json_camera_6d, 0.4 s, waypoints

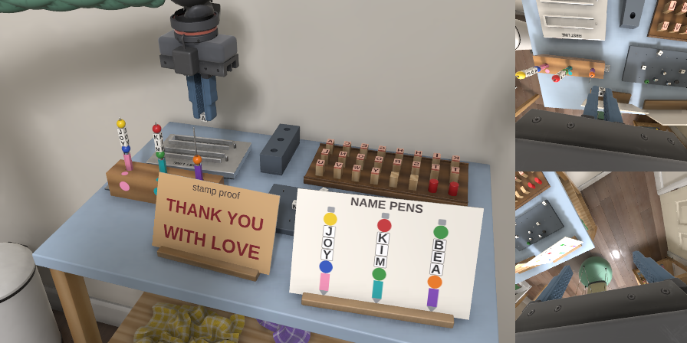R 363 -59 487, 3 84 54, 85 26 -46, 110. L -84 -97 832, 4 84 54, 90 21 -39, 11. Camera 553, -3 -84 -54
{"right": {"position": [0.363, -0.059, 0.487], "rotation": [0.523, -0.472, 0.709, 0.851, 0.256, -0.458], "gripper": 0.110}, "left": {"position": [-0.084, -0.097, 0.832], "rotation": [0.440, -0.499, 0.746, 0.897, 0.205, -0.392], "gripper": 0.011}}

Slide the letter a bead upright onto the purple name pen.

{"right": {"position": [0.363, -0.059, 0.488], "rotation": [0.523, -0.472, 0.710, 0.852, 0.256, -0.457], "gripper": 0.110}, "left": {"position": [-0.107, -0.104, 0.840], "rotation": [0.330, -0.520, 0.788, 0.943, 0.147, -0.298], "gripper": 0.000}}
